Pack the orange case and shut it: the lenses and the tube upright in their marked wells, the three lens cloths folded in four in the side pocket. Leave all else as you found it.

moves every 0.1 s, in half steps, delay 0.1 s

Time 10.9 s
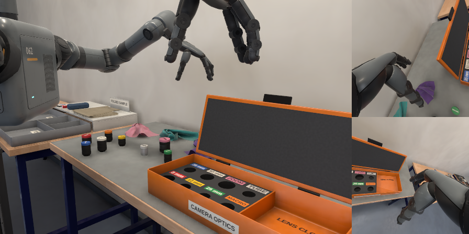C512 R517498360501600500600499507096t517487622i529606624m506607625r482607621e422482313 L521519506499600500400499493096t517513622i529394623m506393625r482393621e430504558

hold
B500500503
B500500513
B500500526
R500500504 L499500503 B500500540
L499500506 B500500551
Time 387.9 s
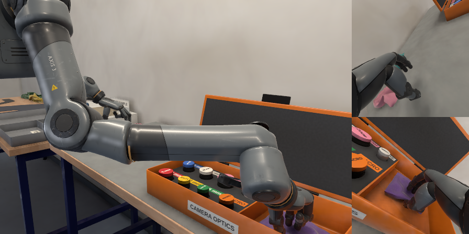C512 R563589381516598514573479565029t517524623i526569625m506569624r487540566e456533378 L437576554514599501401514496068t517496623i527411625m506411625r487460567e337479559

R500478500t500494500i501506500m500506500
R500464500t500495500
R497452499
R497438502
R494430506501498502500
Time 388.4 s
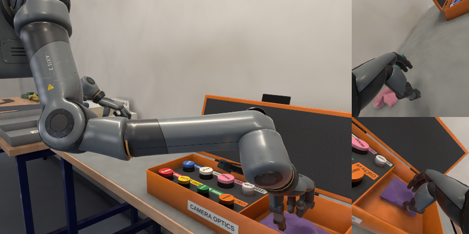C512 R563579381516598513573479565040t517519623i526575625m506575624r487540566e453532375 L437576554514599501401514496068t517496623i527411625m506411625r487460567e337479559

R487432518503496501500
R478438528502494499500
R468448539502494499500
R461452546502492499500
R460456549502492499500
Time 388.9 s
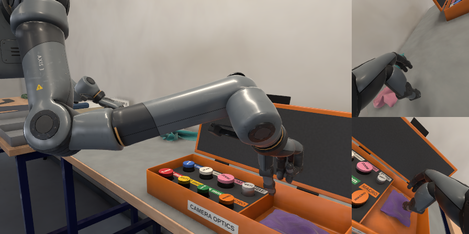C512 R556563389516598515570478568040t517519623i526575625m506575624r487540566e447533373 L437576554514599501401514496068t517496623i527411625m506411625r487460567e337479559

R460458549502492499500
R462458548502492499500
R462458548503492501500e479508509
R467462540503492501500
R474468533502494499500
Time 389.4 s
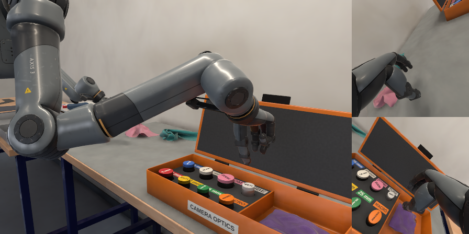C512 R547553401516597517565477572040t517519623i526575625m506575624r487540566e441535374 L437576554514599501401514496068t517496623i527411625m506411625r487460567e337479559

R478476526502496499500
R485484517
R492492510
R499498503500498500500
hold
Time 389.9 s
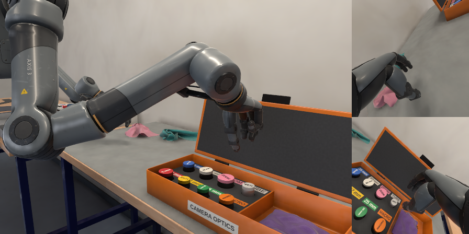C512 R542548406516597518563476574040t517519623i526575625m506575624r487540566e438536375 L437576554514599501401514496068t517496623i527411625m506411625r487460567e337479559

hold
hold
Re495482466
Re491460430
Re491446416
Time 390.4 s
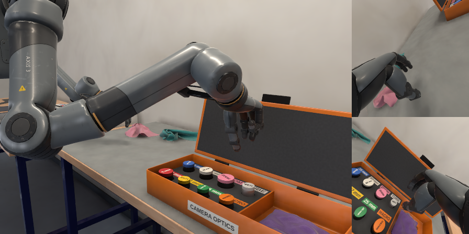C512 R543548406516597518562476574040t517519623i526575625m506575624r487540566e438534372 L437576554514599500401514496068t517496623i527411625m506411625r487460567e337479559

R498500497e495438418
Re498432423
Re504426429
R500502500e508422435
Re513418442
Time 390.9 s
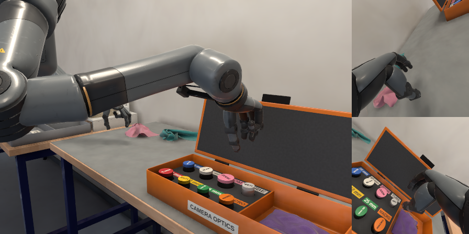C512 R543548406516597518562476575040t517519623i526575625m506575624r487540566e439513348 L437576554514599501401514496068t517496623i527411625m506411625r487460567e337479559

R499500498e517414449 Lt500498500i500501500m500501500
R495498503e513434465 L506500501t500492500i499506500m500506500
R487500513500498500500e502468485 L510500505500496500500t500487500i499512500m500512500
R477500527500496500500 L519500507498492501500t500494500i499507500m500508500
R467498538500494500500 L527500509498490501500t500495500i500502500m500502500r500500499
